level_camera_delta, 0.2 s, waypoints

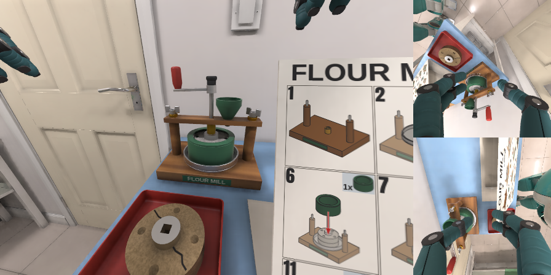R 126 -75 209, 1 100 0, -15 1 -99, 34, tips 0 -26 145, 12 25 146, -12 25 146. L -245 -15 197, 35 90 25, -59 0 81, 55, tips 0 36 146, 12 -36 147, -12 -36 146. Base. Head -14 24. Camera 1068, 0 41 91, 100 0 0

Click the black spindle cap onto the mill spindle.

R510499487499500500501t500500500i500500500m500500500 L499500500500500500499t500500500i500500500m500500500 B500500500
